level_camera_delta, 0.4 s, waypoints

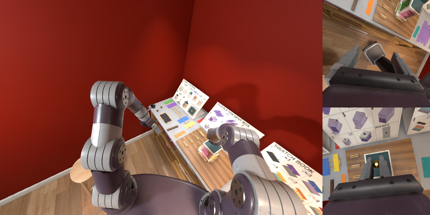R 413 734 391, 50 82 28, 49 0 -87, 21. L -47 622 422, 42 91 -2, 60 -29 -75, 94. Base. Camera 966, 0 71 71, 100 0 0

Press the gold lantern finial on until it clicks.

R500504500500500500479 L500500499500500500500 B500500500
